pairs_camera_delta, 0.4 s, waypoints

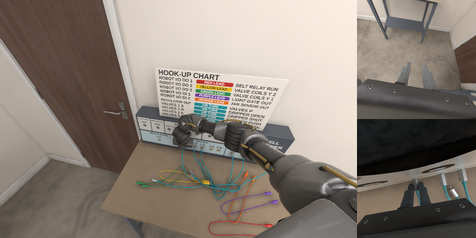R 35 170 894, 9 45 89, 97 15 -18, 14. L -624 612 181, -63 40 66, 37 -60 71, 30. Base. Head -21 40. Camera 1627, 0 -77 -64

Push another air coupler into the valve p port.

R: position x=+0 y=+0 z=-1 grip=+13 | L: position x=+0 y=+0 z=+0 | base forward=+0 left=+0 turn_left=+0.0
